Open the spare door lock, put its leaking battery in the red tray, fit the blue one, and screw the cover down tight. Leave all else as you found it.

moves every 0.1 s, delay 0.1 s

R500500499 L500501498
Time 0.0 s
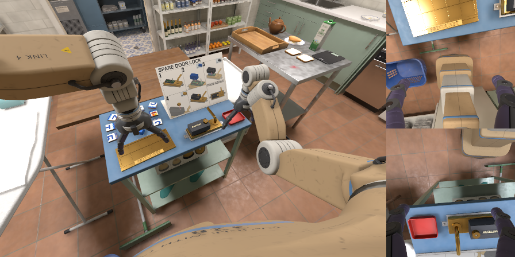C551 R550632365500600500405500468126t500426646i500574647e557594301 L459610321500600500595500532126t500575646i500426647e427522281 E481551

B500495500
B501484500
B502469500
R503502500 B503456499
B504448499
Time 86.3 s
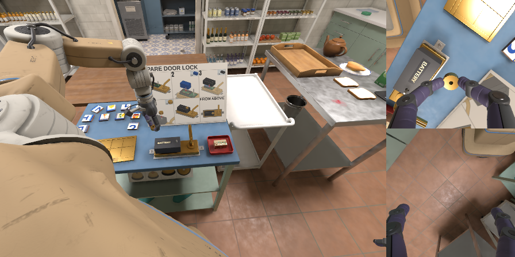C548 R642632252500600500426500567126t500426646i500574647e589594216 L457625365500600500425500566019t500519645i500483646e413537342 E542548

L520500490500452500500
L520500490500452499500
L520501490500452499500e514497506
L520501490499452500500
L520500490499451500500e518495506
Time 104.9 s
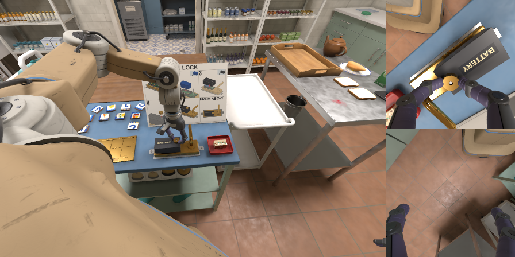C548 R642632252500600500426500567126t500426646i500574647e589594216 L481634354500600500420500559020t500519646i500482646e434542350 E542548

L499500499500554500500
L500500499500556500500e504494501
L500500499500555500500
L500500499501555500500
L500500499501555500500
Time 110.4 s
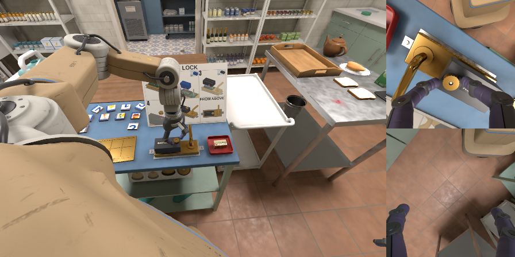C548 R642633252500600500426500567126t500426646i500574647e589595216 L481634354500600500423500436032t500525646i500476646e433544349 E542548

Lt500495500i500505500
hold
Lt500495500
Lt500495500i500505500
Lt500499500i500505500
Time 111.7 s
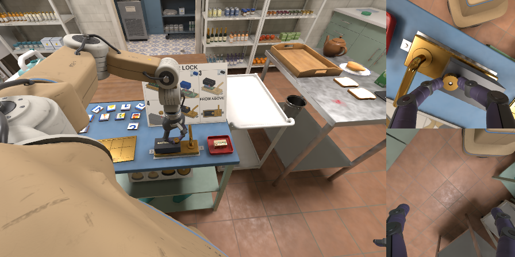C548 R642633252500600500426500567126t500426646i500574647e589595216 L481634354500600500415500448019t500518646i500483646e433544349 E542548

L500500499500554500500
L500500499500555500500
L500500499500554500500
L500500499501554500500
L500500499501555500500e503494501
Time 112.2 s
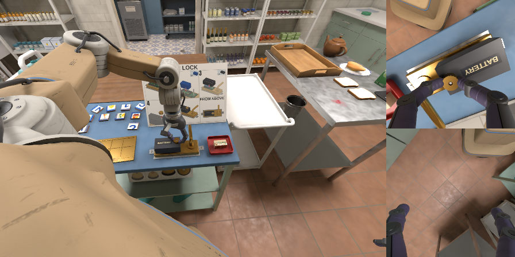C548 R642633252500600500426500567126t500426646i500574647e589595216 L481634354500600499409500542019t500518646i500483646e434542349 E542548

L500500499500556500500
L500500499500556500500
L500500499500555500500
L500500499500555500500
L500500499500555500500e504494502
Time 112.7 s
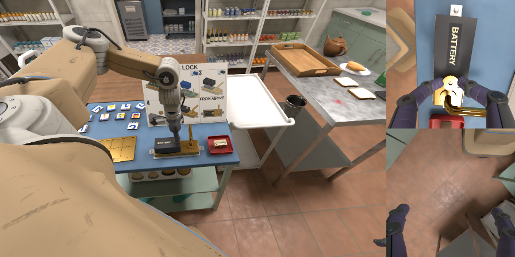C548 R642632252500600500426500567126t500426646i500574647e589594216 L481634354500600500489500599019t500518646i500483646e434540350 E542548

L500500498501554500500
L500500498501554500500
L500500499500554500500
L500500499500556500500
L500500498500555500500e504494500
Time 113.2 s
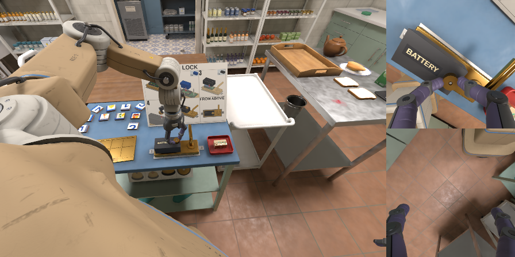C548 R642632252500600500426500567126t500426646i500574647e589594216 L481634354500600500584500555018t500518646i500483646e435538350 E542548

L500500498500555500500
L499500499500554500500
L499500498500556500500
L500500498500554500500
L499500499500554500500
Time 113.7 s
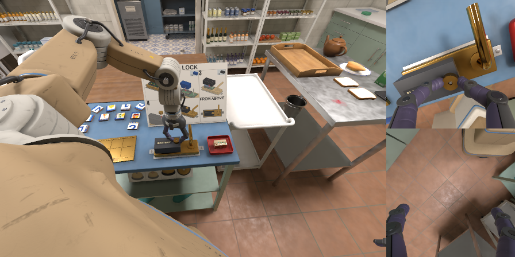C548 R642632252500600500426500567126t500426646i500574647e589594216 L481634354500600500591500458019t500517646i500482646e436536350 E542548

L499500499500555500500
L499500498500555500500
L499500499500555500500
L500500499500543500500
L500500499500522500500
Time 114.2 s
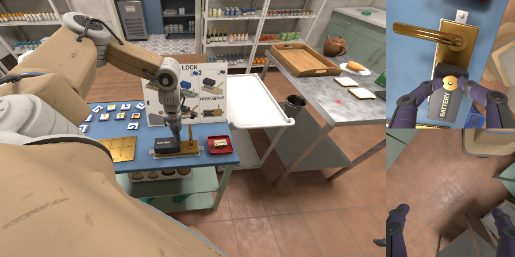C548 R642632252500600500426500567126t500426646i500574647e589594216 L481634354500600500525500403018t500517646i500482646e437535350 E542548

hold
hold
L499500499500499500500t500490496i500515494
L499500499500496500500t500497499i500505499
L499500499500491500500t500501500i500499500
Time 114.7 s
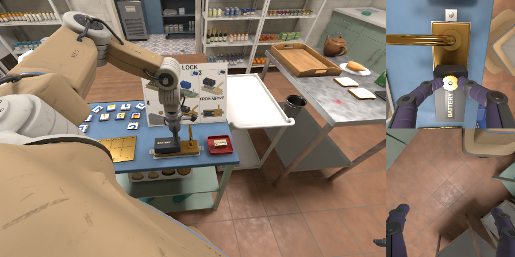C548 R642632252500600500426500567126t500426646i500574647e589594216 L481634354500600500515500401019t500518646i500482646e437534350 E542548

L499500499500484500500t500503500i500497500
L500501499500469500500t500505500i500495500
L500501499501455500500t500506500i500494500
L499501499501448500500i500494500
L499500499500446500500i500495500
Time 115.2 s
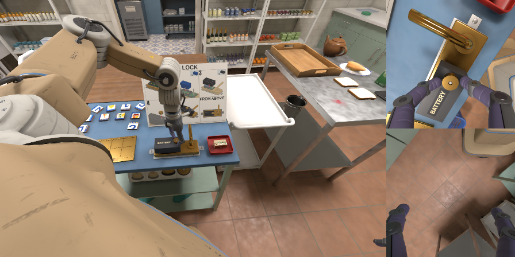C548 R642632252500600500426500567126t500426646i500574647e589594216 L481634354500600500564500423031t500524646i500477647e436536350 E542548

L500500499500447500500i500499500
L500501499500447500500i500501500
L500501499500447500500e500502500
L499501499500447500500
L500500499500447500500
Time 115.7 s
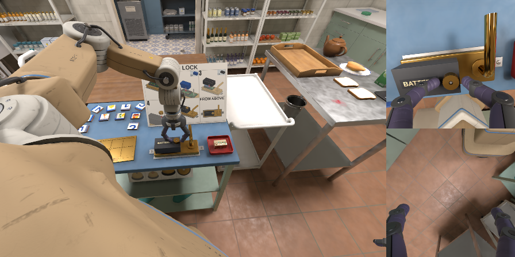C548 R642633252500600500426500567126t500426646i500574647e589595216 L481634354500600500599500511034t500526646i500475647e435539350 E542548

L500500499500447500500
L500501499500447500500
L499501499500448500500e501501501
L499500499500447500500
L500500499500446500500t500499500
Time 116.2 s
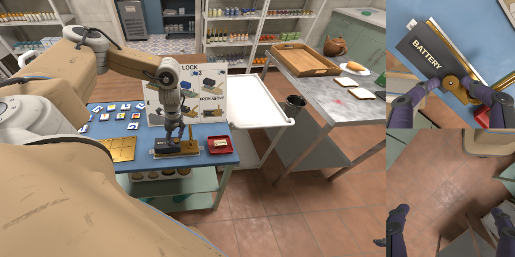C548 R642632252500600500426500567126t500426646i500574647e589594216 L481634354500600500547500588034t500526646i500475647e434540350 E542548

L500501499500446500500
L499501499500447500500
L499501499500447500500
L500500499500446500500e501502500
L500500499500446500500
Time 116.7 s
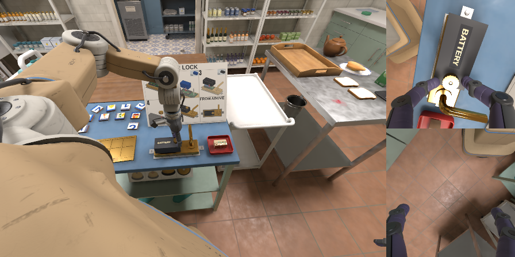C548 R642632252500600500426500567126t500426646i500574647e589594216 L481634354500600500452500588033t500525646i500475647e433542349 E542548

L500500499500447500500
L499501499500447500500
L500501499500448500500e500501500
L499501498500447500500
L500500498500447500500
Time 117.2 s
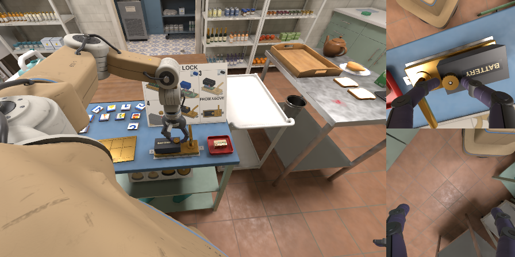C548 R642633252500600500426500567126t500426646i500574647e589594216 L481634354500600500400500508033t500525646i500475647e433544349 E542548

L500500499500447500500e500496500
L500501499500451499500
L500500499500468500500
L499501499500488500500
hold
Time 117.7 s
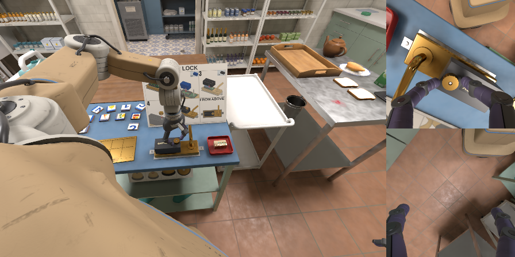C548 R642633252500600500426500567126t500426646i500574647e589595216 L481635354500600500422500437033t500525646i500475647e433544349 E542548

hold
Lt500494500i500505500
L500500499
Lt500494500i500505500
Lt500494500i500505500
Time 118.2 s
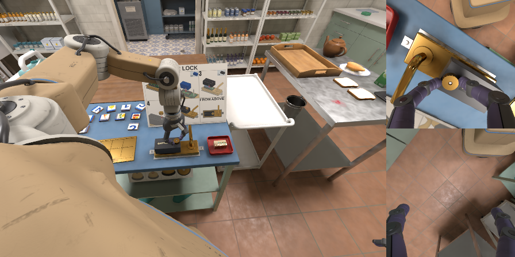C548 R642633252500600500426500567126t500426646i500574647e589595216 L481635354500600500423500437025t500520646i500479647e433544349 E542548

Lt500499500i500505500
Lt500492497i500511496
Lt500484493i500523490
Lt500477489i500531484
L499500499500503500500
L500500499500521500500t500483493i500523490
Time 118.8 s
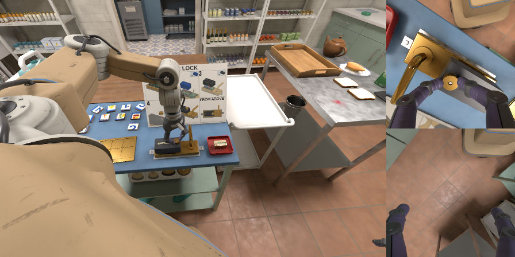C548 R642633252500600500426500567126t500426646i500574647e589595216 L481635354500600500422500438019t500517646i500482646e433544349 E542548

L500500499500542500500t500490496i500514495
L500500499500551500500t500488496i500516494e502494501
L500500499500552500500t500486495i500519493
L500500499500553500500t500484494i500522491
L500500499500553500500t500481492i500525489
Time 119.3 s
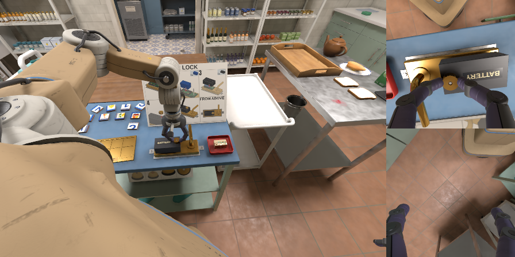C548 R642632252500600500426500567126t500426646i500574647e589595216 L481634354500600500401500511019t500518646i500482646e434542349 E542548

L500500499500553500500t500479491i500528487
L500500499500554500500t500478490i500530485e504493501
L500500498500554500500
L500500498501553500500
L500500498500554500500
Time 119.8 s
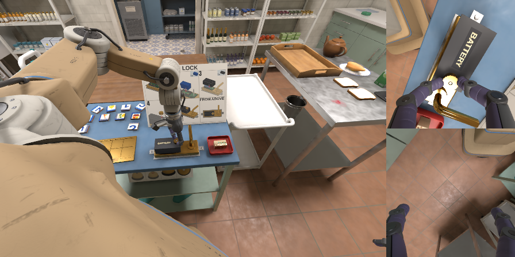C548 R642633252500600500426500567126t500426646i500574647e589595216 L481635354500600500453500588019t500517646i500482646e435540350 E542548

L500500498500554500500
L500500498500554500500
L500500498500554500500
L500500498500554500500e502494502
L500500498500553500500
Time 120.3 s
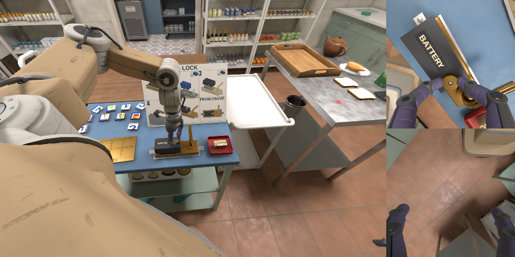C548 R642633252500600500426500567126t500426646i500574647e589595215 L481635354500600500548500588019t500517646i500482646e435539350 E542548

L500500498500553500500
L500500498500553500500
L499500498500553500500e503495500
L499500498500553500500
L499500498500554500500
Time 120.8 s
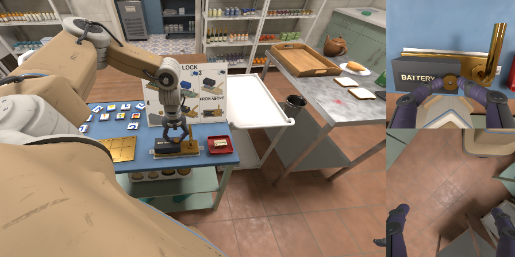C548 R642632252500600500426500567126t500426646i500574647e589595216 L481634354500600500600500508019t500517646i500482646e436537350 E542548

L499500498500552500500
L499500499500552500500
L499500499500552500500
L499500499500550500500
L499500498500546500500
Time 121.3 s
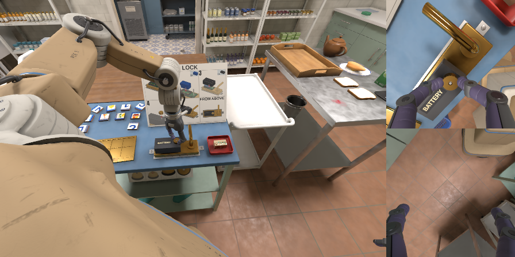C548 R642633252500600500426500567126t500426646i500574647e589595216 L481634354500600500564500423019t500518646i500482646e436535350 E542548

L498500498500540500500
L498500499501532500500
L499500499501519500500
hold
hold
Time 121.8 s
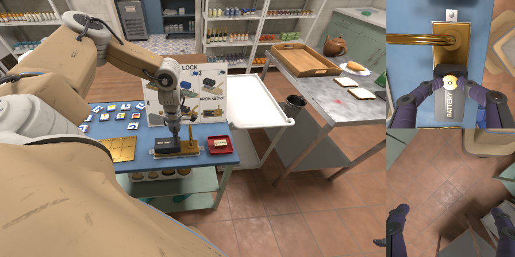C548 R642633252500600500426500567126t500426646i500574647e589595216 L481634354500600500515500401018t500517646i500482646e437534350 E542548

Lt500484493i500523490
L500499499t500494498i500508497
L500498499500501500500t500501500i500499500
L500497499500500500500t500503500i500497500
L500492499500496500500t500505500i500496500
L500486499500492500500t500518500i500483500
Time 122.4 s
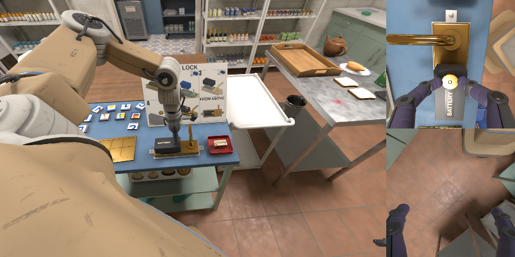C548 R642633252500600500426500567126t500426646i500574647e589595216 L481633354500600500516500401023t500519646i500480646e437534350 E542548

L500481498500488500500t500528500i500473500
L499480497500487500500t500534500i500465500
L499478497500485500500t500536500i500462500
L500478495500485500500t500530499i500470499
L501477494500484501500t500517499
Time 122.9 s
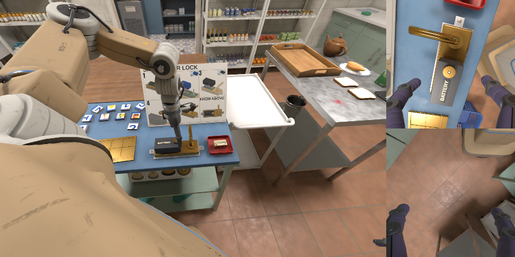C548 R642633252500600500426500567126t500426646i500574647e589595216 L481622353501600500538500408110t500564647i500437648e434530349 E542548

L501477493499484501500
L501476493499484500500i500498500
L500478493500485500500e498487497
L500481493500487500500e501483496
L500485494500489501500
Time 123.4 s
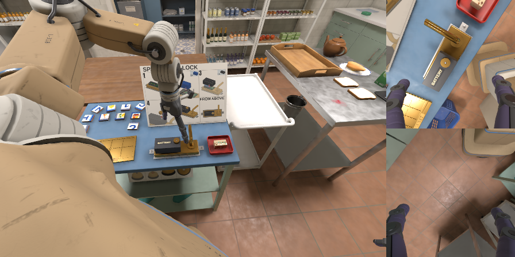C548 R642632252500600500426500567126t500426646i500574647e589594216 L482610350501600501562500422126t500575646i500426647e432524348 E542548

L500491496
L500497498499498500500
hold
L500501499500500500500
hold
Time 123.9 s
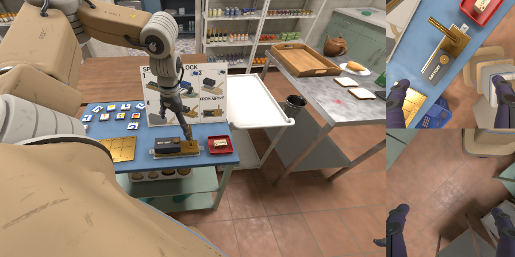C548 R642632252500600500426500567126t500426646i500574647e589594216 L482606349500600500569500427126t500575646i500426647e432520347 E542548

hold
hold
hold
hold
hold
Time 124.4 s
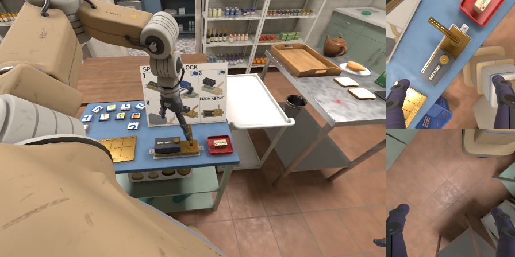C548 R642632252500600500426500567126t500426646i500574647e589594216 L482607349500600500568500427126t500575646i500426647e432520347 E542548

hold
hold
hold
hold
hold
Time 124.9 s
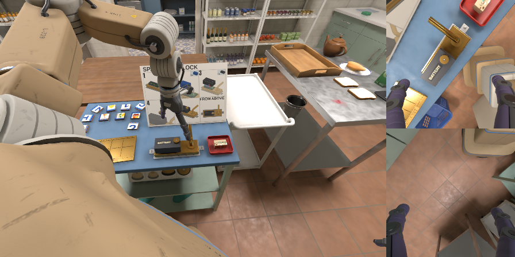C548 R642632252500600500426500567126t500426646i500574647e589594216 L482607349500600500568500427126t500575646i500426647e432520347 E542548

done
